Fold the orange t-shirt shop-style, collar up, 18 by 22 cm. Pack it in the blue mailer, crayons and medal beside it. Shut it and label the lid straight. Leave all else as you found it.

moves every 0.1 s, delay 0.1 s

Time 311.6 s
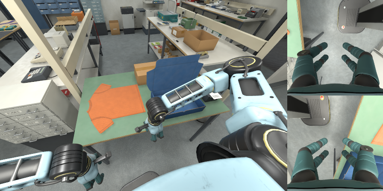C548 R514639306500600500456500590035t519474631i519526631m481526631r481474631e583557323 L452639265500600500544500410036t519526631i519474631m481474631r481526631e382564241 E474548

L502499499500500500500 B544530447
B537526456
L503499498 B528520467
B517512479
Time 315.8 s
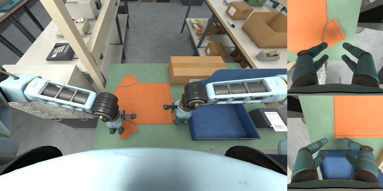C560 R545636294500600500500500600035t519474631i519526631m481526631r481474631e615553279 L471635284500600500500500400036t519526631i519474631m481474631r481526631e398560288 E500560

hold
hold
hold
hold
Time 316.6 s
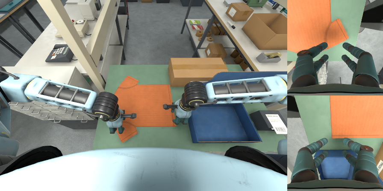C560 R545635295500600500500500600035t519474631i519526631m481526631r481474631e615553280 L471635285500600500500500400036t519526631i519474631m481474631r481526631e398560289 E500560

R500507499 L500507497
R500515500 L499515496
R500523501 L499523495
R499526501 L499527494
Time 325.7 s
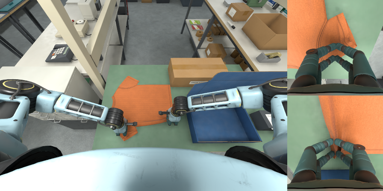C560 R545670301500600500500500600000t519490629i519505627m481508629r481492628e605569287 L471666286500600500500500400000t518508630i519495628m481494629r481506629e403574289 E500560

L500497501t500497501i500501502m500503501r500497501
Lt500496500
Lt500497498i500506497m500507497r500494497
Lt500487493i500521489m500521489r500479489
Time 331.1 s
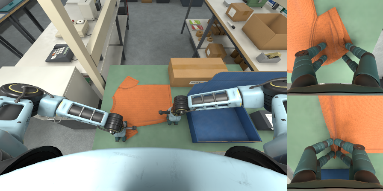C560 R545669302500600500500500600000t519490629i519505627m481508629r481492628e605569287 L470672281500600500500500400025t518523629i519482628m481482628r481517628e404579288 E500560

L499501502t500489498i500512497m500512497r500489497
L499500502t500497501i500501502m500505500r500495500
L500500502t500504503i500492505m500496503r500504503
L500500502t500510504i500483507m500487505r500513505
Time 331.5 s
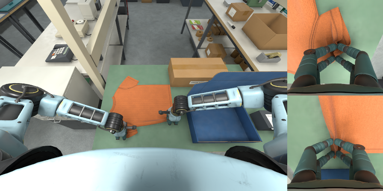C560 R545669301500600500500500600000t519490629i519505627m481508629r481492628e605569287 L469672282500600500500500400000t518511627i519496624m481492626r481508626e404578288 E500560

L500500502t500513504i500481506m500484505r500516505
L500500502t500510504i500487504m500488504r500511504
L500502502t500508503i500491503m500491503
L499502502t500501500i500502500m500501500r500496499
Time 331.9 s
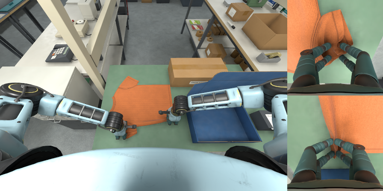C560 R545669302500600500500500600000t519490629i519505627m481508629r481492628e605569287 L469672283500600500500500400023t518520630i519481630m481481630r481521631e404578288 E500560

L499503502t500495498i500510497m500510497r500488496
L499502503t500487495i500521492m500520492r500478491
Lt500479491i500530484m500529485r500470484
L500501503t500480492i500527485m500527485r500473485
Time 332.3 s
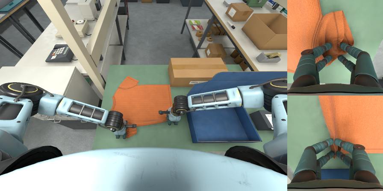C560 R545669302500600500500500600000t519490629i519505627m481508629r481492628e605569287 L469672284500600500500500400004t518513628i519493627m481492627r481508627e404578288 E500560

L500501502
L500501502t500485494m500523487
L500501502t500484493i500522487m500524486r500476486
L500501502
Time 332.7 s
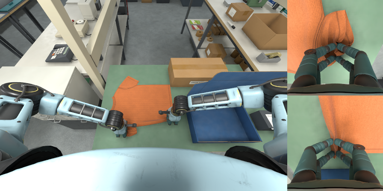C560 R545669302500600500500500600000t519490629i519505627m481508629r481492628e605569287 L469673285500600500500500400000t518510627i519495626m481493627r481508627e404578288 E500560

L500502503i500523486m500525485r500475485
L499502503t500483492
L499502504
Li500523485r500474484
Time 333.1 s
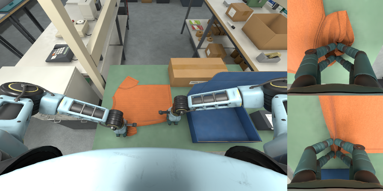C560 R545669302500600500500500600000t519490629i519505627m481508629r481492628e605569288 L469673286500600500500500400000t518511628i519495627m481493628r481508628e404578289 E500560

Lm500525484
hold
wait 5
R500499500 L500498501
R500498501 L500494502501499501500
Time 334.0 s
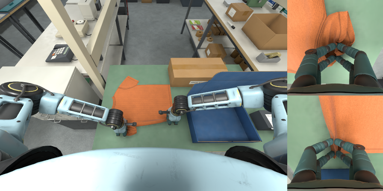C560 R545669302500600500500500600000t519490629i519505627m481508629r481492628e605569288 L469673286500600500500500400000t518511628i519495627m481493628r481508628e404578289 E500560

R500496502 L500489502
R500496502 L500486501i500524485
R500495501 L499485502t500482491
R500496501 L500485504m500526483r500474483
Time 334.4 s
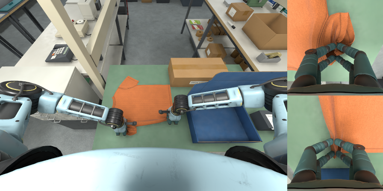C560 R545668302500600500500500600000t519490629i519505627m481508629r481492628e605569287 L469670287500600500501500400000t518510628i519495627m481493628r481508628e404576288 E500560

R500496501 L500485507
R500496502 L500485509r500473483
R500496503 L500485510
R500496503500499500500 L500485510
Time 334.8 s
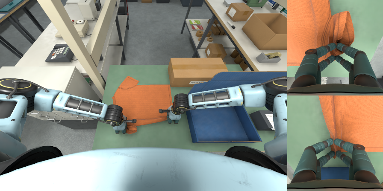C560 R545667303500600500500500600000t519490629i519505627m481508629r481492628e606568287 L469665289500600501501501400000t518510628i519495627m481493628r481508628e403574289 E500560

R500496503 L500485511i500525484
R500497504 L500485512
R500497505 L500488514
R500497505 L500490515
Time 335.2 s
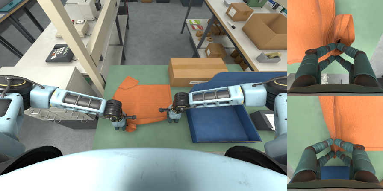C560 R545666304500600500500500600000t519490629i519505627m481508629r481492628e606567288 L469660293500600500501500400000t518510628i519495627m481493628r481507628e402570290 E500560

R500497505 L500492516
R500498504 L500493517
R500498504 L500493516
R500498504 L500494516
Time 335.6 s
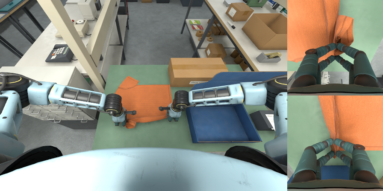C560 R545665306500600500500500600000t519490629i519505627m481508629r481492628e605567288 L469657299500600500501500400000t518510628i519495627m481493628r481507628e402568290 E500560

R500497504 L500494515
R500498503 L500494514
R500498503 L500495513
R500498502 L500495511
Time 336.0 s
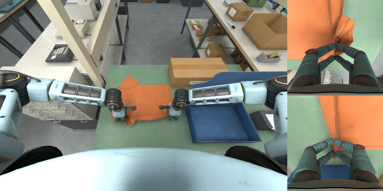C560 R545665308500600500500500600000t519490629i519505627m481508629r481492628e605566288 L469656304500600500501500400000t518510628i519495627m481493628r481507628e402567291 E500560

L500497507
hold
L500499501
hold
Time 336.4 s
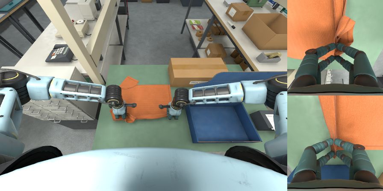C560 R545664308500600500500500600000t519490629i519505627m481508629r481492628e605566288 L469655306499600500501500400000t518510628i519495627m481493628r481507628e403566291 E500560

hold
hold
R500500501 L499500503499500500500
R500500503499500500500 L499501508498500500500
R500501504498500500500 L500502512497500500500
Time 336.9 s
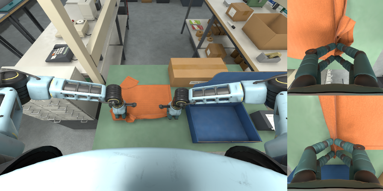C560 R545664309500600500500500600000t519490629i519505627m481508629r481492628e605566288 L469655307499600499501499400000t518510628i519495627m481493628r481507628e403566292 E500560

R500501505497500500500 L500503514497500500500
R500501505496500500500 L500503515497500500500
R500501506496500500500 L499503516497500500500
R500500506496500500500 L499503517496501499500
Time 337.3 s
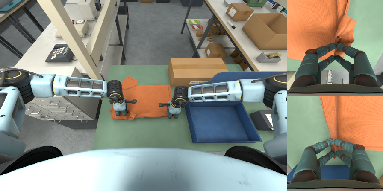C560 R545665310500600496500504600000t519490629i519505627m481508629r481492628e604567289 L469656312499600496501496400000t518510628i519495627m481493628r481507628e405567293 E500560

R500500506497501500500 L499503517496501499500
R500501506497500501500 L500503518496500499500
R500501507496500500500 L500504518496500500500
R500502506495500500500 L500506518495500500500
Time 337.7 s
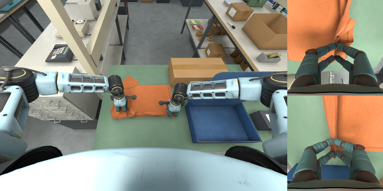C560 R545665312500600492500508600000t519490629i519505627m481508629r481492628e603567290 L469657317500600491500491400000t518510628i519495627m481493628r481507628e406567294 E500560

R501502506494500500500 L500509517495500500500
R501503506494500500500 L500510516494500500500
R500503506494500500500 L499511515494500500500
R500503506494500500500 L499511515495500500500
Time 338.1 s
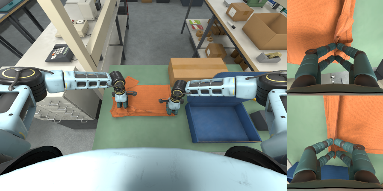C560 R546666315500599485500515599000t519490629i519505627m481508629r481492628e600568292 L469660323500599484500484401000t518511628i519495627m481493628r481507628e412570296 E500560

R500503506494500500500 L500511515495500500500
R500503505494500500500 L500510514495500500500
R500502505495500500500 L500509512495500500500
R500502504495500500500 L500509512496500500500
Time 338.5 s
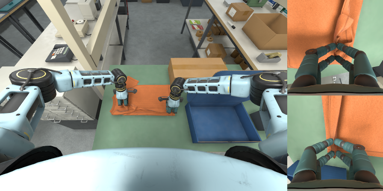C560 R546667316500598479500521598000t519490629i519505627m481508629r481492628e598569293 L469663327500598479500479402000t518511629i519495627m481493628r481507628e416572297 E500560

R501502504496500500500 L500508510496500500500
R501502502497500500500 L500505506
L500502503
R500500500
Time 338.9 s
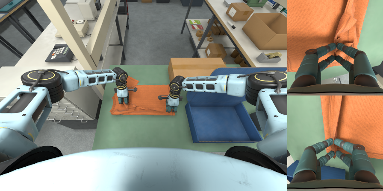C560 R546668318500597475500525597000t519490629i519505627m481508629r481492628e596570294 L469666330500597474500474403000t518511629i519495627m481493628r481507628e421575298 E500560

hold
hold
hold
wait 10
R500500500498500500500 L500502501498500500500
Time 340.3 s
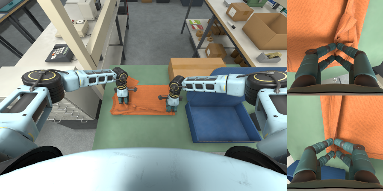C560 R546668318500597474500526597000t519490629i519505627m481508629r481492628e596571294 L469666331500597474500474403000t518511629i519495627m481493628r481507628e421575298 E500560

R500501500497500500500 L500503502497500500500
R500503501495500500500 L500505503495500500500
R500503502495500500500 L500506503495500500500
R500503502495500500500 L500506503495500500500
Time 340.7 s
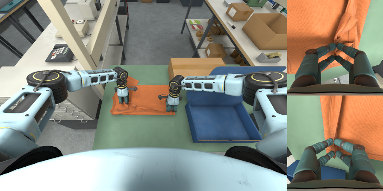C560 R546669318500595470500530595000t519490629i519505627m481508629r481492628e594572294 L469667332500595470500470405000t518511629i519495627m481493628r481507628e424577299 E500560

R500503502495500500500 L500505503495500500500
L500503502
R500501500
hold
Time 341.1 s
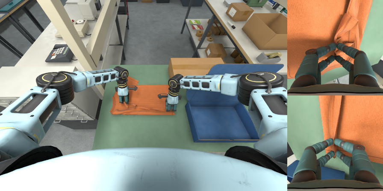C560 R546670319500594466500534594000t519490629i519505627m481508629r481492628e592573295 L469669333500594466500466406000t518511629i519495627m481493628r481507628e428578299 E500560

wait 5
R501500499
hold
hold
hold
hold
R500499500r500527483 Li500524485
R500499501t500511495i500486492m500482490r500517490 L500499500t500490495i500514492m500517491r500483491
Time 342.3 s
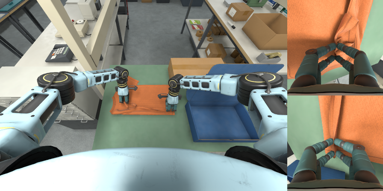C560 R546670319500594466500534594000t519490629i519505627m481508629r481492628e592573295 L469669333500594466500466406000t518511629i519495627m481493628r481507628e428579299 E500560

R500499502t500495500i500506501m500503499r500497499 L500499501t500505501i500494501m500496500r500504500
R500499503501500500500t500484502i500521504m500518502r500482502 L500499502501500500500t500516503i500479504m500481503r500519503
R500498503t500481502i500525504m500522502r500479503 L500499502t500518503i500475504m500478503r500522503
R500498503r500481503 L500499503
